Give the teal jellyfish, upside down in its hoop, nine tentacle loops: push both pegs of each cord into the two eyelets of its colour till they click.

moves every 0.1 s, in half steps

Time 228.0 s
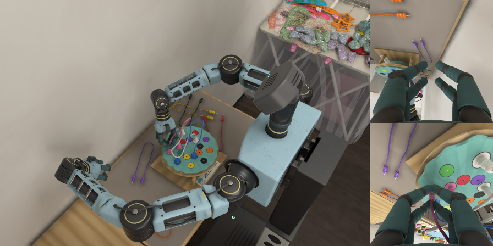C553 R483803457513594467592501539000t519496631i519506632m481505631r481495631e547733498 L421787416526582552410500545014t519515631i519485631m481485631r481515631e468733343

Rt500522487i500466476m500468478r500531479
hold
hold
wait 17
R504504502t500519489i500469479m500471481r500528482
R504498502t500507495i500484490m500485491r500514492
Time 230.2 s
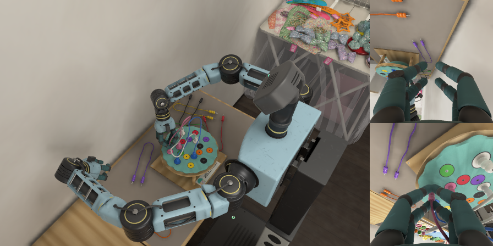C553 R483803457513594468592501539000t519496631i519506632m481505631r481495631e547733498 L421787416526582552410500545014t519515631i519485631m481485631r481515631e468733343

R504496502t500494499i500502497m500503498r500496498
R502494502t500489500i500509499m500510500r500490500
R502494502r500490500
Rm500509501r500490501
Rr500496500
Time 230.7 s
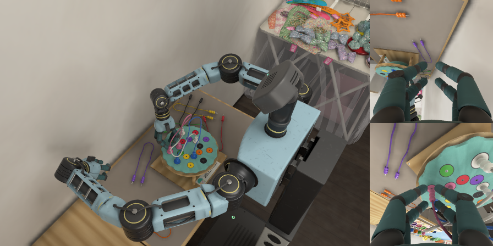C553 R483803457513594468592500539012t519485631i519514631m481515631r481485631e547732498 L421787417526582551410500545014t519515631i519485631m481485631r481515631e468733343

Rm500501500r500499500
hold
R504498500
hold
R503498506
R503496512
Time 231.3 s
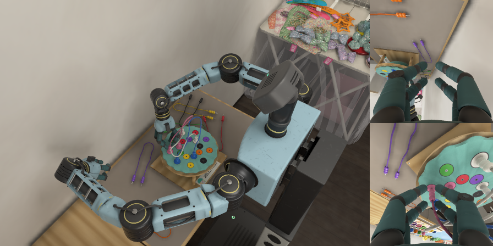C553 R483802457513594468592500539013t519485631i519515631m481515631r481485631e547732498 L421787416526582552410500545014t519515631i519485631m481485631r481515631e469733342

Rt500505500i500494500m500495500r500504501
hold
Rt500505500i500494500m500495500r500504500
Rt500505500i500494500m500495500r500505500
Rt500505500i500494500m500495500r500506500
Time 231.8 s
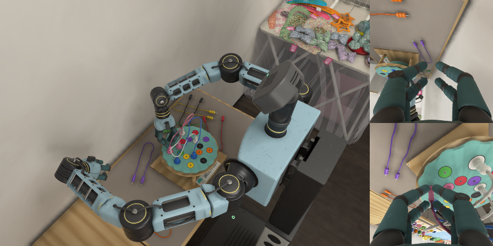C553 R483802459513594468592500539002t519491631i519509631m481510631r481489631e547732499 L421787416526582552410500545014t519515631i519485631m481485631r481515631e469733342

Rt500505500i500494500m500495500
Rt500505500i500494500m500494500r500506500
Rt500506499i500494499m500493499r500507499
Rt500507499m500497499r500506499
R502502496t500508497i500487494m500488495r500512495
R503508494t500515492i500476487m500477488r500523488
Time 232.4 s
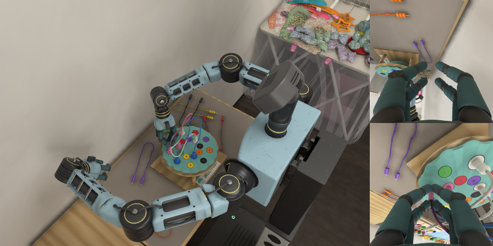C553 R483802459513594468592500539000t519495633i519507633m481509633r481491633e547732499 L421787416526582552410500545014t519515631i519485631m481485631r481515631e469733343

R502516496t500522487i500466477m500466479r500533479
R502524500t500523485i500464474m500464476r500535476
R501532504t500522486
R501536504502500498500i500464475
R501534504t500520487i500465476m500466478r500534478
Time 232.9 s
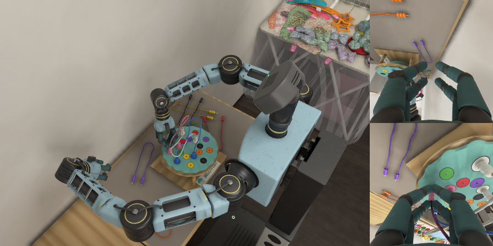C553 R482804458513594468592501539000t519497631i519506633m481508632r481492633e546734498 L421786416526582552410500545014t519515631i519485631m481485631r481515631e468733343

R504520502t500519488i500467478m500468480r500532480
R504506500t500515492i500473484m500474486r500526486
R504500499t500511495i500479489m500480490r500520490
Rt500507497i500485493m500486494r500514494
Rm500487494r500513494
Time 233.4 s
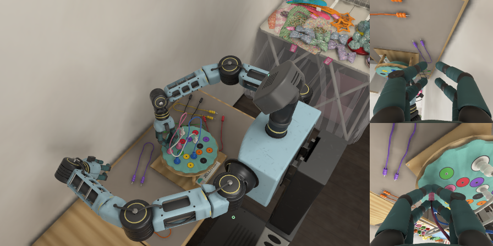C553 R482804458514594468592500539000t519496632i519506633m481509632r481492633e546734497 L421787417526582551411500545014t519515631i519485631m481485631r481515631e468733343

Rt500508496i500484493m500485494r500515494
R504504500t500510496i500483492m500484493r500516493
Rt500511495i500482491m500483492r500517492
Ri500480490m500481491r500519491
Rt500512494i500479489m500480490r500520490
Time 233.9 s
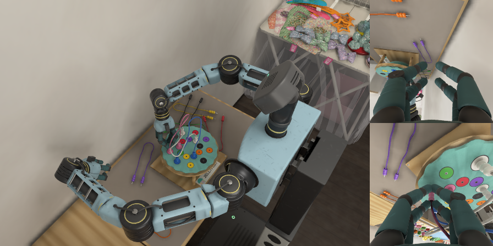C553 R482804458514594468592500539000t519495632i519506633m481509632r481491633e546733497 L421787416526582552410500545014t519515631i519485631m481485631r481515631e468733343

Rt500513494i500478489m500479490r500521490
Rt500514493i500477487m500478489r500522489
Rt500515493i500476487m500476488r500524488
Rt500515492i500475485m500475487r500525487
Rt500516491i500473484m500474486r500526486
Rt500517491i500472483m500473485r500527485
Rt500517490i500471482m500472484r500528484
Rt500518490i500470481m500471483r500529483
Rt500519489i500469480m500470482r500530482
Ri500468479m500469481r500531481
Rt500520488i500467478m500468480r500532480
Rt500521488i500466477m500467479r500533479
Rt500521487i500465476m500466478r500534478
Rt500522487i500464475m500465477r500535477
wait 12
R504502500t500519489i500468478m500468480r500532480
R504498500t500507495i500483489m500482490r500518490
Rt500494499i500502496m500500497r500500497
R502494502t500489500i500509498m500507499r500493499
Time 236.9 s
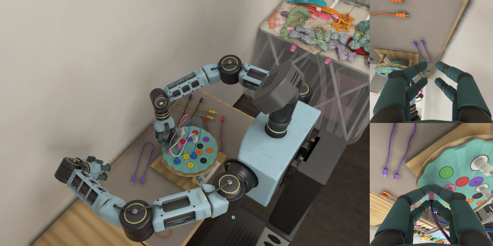C553 R483804458514594468592499539000t519495631i519506633m481509632r481491632e546733497 L421787416526582552410500545014t519515631i519485631m481485631r481515631e468733343

R499488510504500502500i500509499m500507499r500493499
R496476520505500505500m500507500r500492500
R490458531511500505500m500503500r500497500
R487440543515500506500
R481422552519500508500r500501500
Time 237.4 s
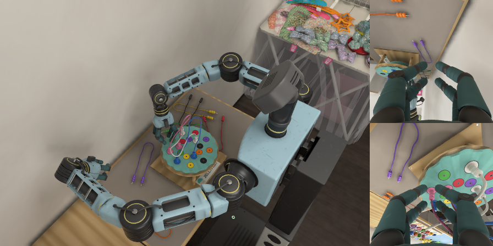C553 R481799462512596473592500539013t519485631i519515631m481516631r481484631e547730498 L421787416526582552410500545014t519515631i519485631m481485631r481515631e469733342

R479412556519500508500m500499500
R479412556519498508500
R481420552517498508500
R487442537513500506500
R495466522
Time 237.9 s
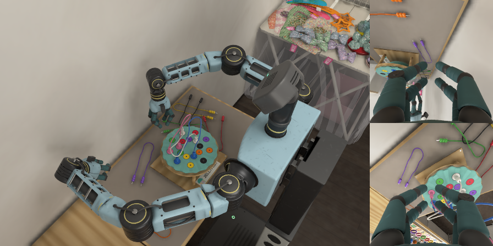C553 R476783473507599485592500540014t519485631i519515631m481515631r481485631e548721498 L421787416526582552410500545014t519515631i519485631m481485631r481515631e469733342

hold
hold
hold
hold
R513478506 L519512508489498505500
R531458512 L532528516478496511500
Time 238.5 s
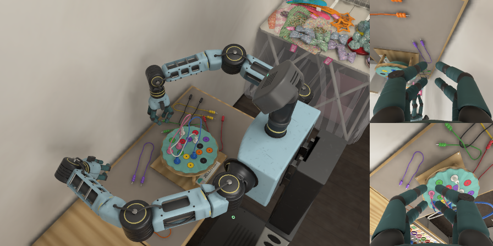C553 R476781474506599486592500539014t519485631i519515631m481515631r481485631e548719498 L421787417526582551410500544014t519515631i519485631m481485631r481515631e469733342

R563450530498500500500e550464551 L545540524468494516500
R597458546494500497500e578464574 L553544529461492519500
R624476560492500497500 L555546531457490521500
R637490565491500495500 L557548531453490520500e489480539
R641500566491500495500 L555548531453490520500
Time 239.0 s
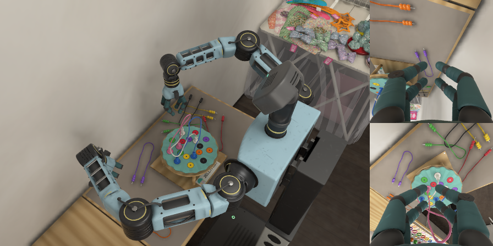C553 R493774482506598484592500539014t519485631i519515631m481515631r481485631e563713512 L430796421513595529408500540014t519515631i519485631m481485631r481515631e468731344

R641506566491500495500 L555548531453490520500
R643510566491500495500 L555550531453490520500
R643510566491498495500 L555550531451490518500
R643510566491498495500 L554550533451490518500
R643510566491498495500 L554550535451490518500
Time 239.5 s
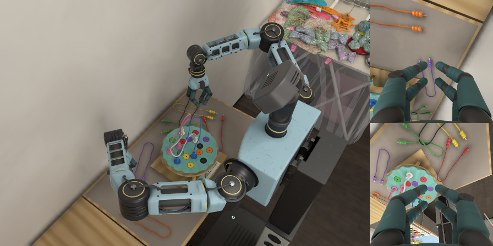C553 R519776495508597478592501539014t519485631i519515631m481515631r481485631e589715525 L440806427500600498406501533014t519515631i519485631m481485631r481515631e465729358

R643510566491500493500e639528519 L554552535452490516500
R643512566491500493500e638530507 L554552533452490516500
R643512566491500493500 L552554533452490516500
R641514564 L550558532452490516500
R634520561493498495500 L545562530452490514500
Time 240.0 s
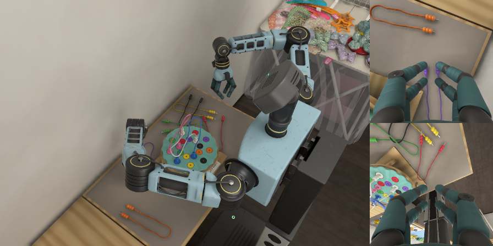C553 R546778508511595472592501539014t519485631i519515631m481515631r481485631e617722526 L449817432491594466404500526014t519515631i519485631m481485631r481515631e467733383

R622528555493498495500 L539566527454492512500
R595538544 L530566520463494509500
R567542528497500496500 L521560513475496507500
R538534515 L512542503
R520520504 L504524499
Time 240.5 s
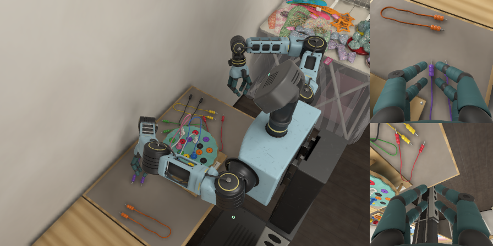C553 R564784516513594469592501539014t519485631i519515631m481515631r481485631e632729522 L455829436488582444402500522014t519515631i519485631m481485631r481515631e477745402

R508508499
hold
hold
hold
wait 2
R497498496 L499500494
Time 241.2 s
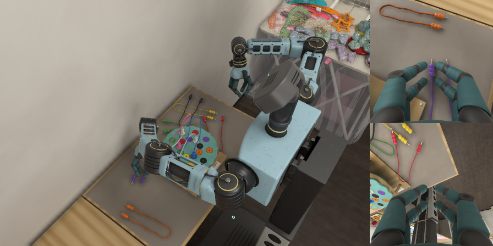C553 R565785517513594469592500539014t519485631i519515631m481515631r481485631e633730522 L455830436487582444402500522014t519515631i519485631m481485631r481515631e478746402

R497498494
hold
hold
hold
hold
L498512498490498503500
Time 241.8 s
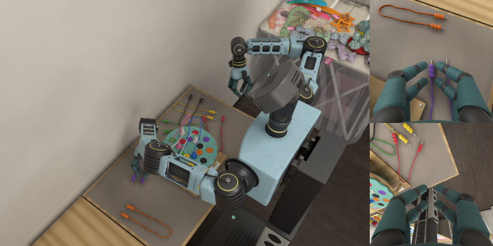C553 R564785516513594469592500539014t519485631i519515631m481515631r481485631e633730522 L455830436487582444402500522014t519515631i519485631m481485631r481515631e478746402

L498524498483494504500
L500530498483494504500
L502528498
L502522496
L500514496
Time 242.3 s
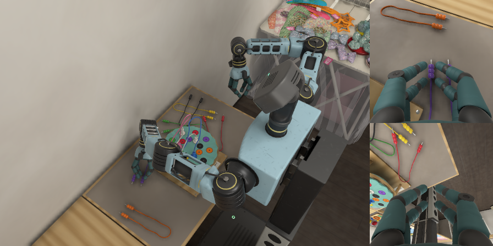C553 R564785516513594469592500539014t519485631i519515631m481515631r481485631e633730522 L454835436488577437402500519014t519515631i519485631m481485631r481515631e485754408

hold
hold
hold
Lt500495500i500505500m500505500r500495500
L500502496
